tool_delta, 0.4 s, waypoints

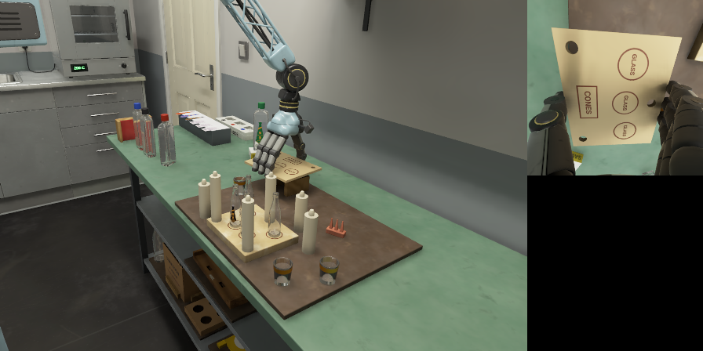R 73 451 1130, -6 100 -5, -76 -7 -65, 152, tips 0 -89 177, 30 90 178, 0 90 178, -30 90 178. Base. Camera 550, 1 40 92, 100 -2 0

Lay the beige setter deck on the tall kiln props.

R511523437500504445489t500536508i500479506m500479506r500479506
